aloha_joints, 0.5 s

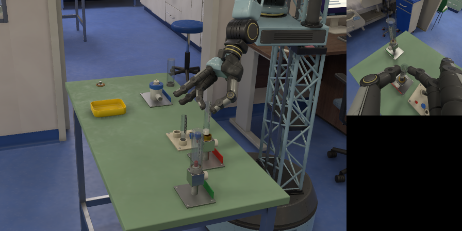R joints -67 42 -4 108 30 -17 69, 467 725 204, 46 56 -69, 79 -60 5, 14, tips 0 -20 175, 30 102 174, 0 17 177, -30 102 174. Torso joints 636. Camera 759 2028 791, -12 -90 -43, -99 12 3
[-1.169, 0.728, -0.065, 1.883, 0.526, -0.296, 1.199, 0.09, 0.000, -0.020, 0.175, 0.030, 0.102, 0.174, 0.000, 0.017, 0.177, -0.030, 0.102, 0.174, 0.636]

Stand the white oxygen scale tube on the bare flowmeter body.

[-1.158, 0.728, -0.046, 1.911, 0.514, -0.328, 1.208, 0.00, 0.000, -0.007, 0.170, 0.030, 0.108, 0.170, 0.000, -0.001, 0.169, -0.030, 0.108, 0.170, 0.636]
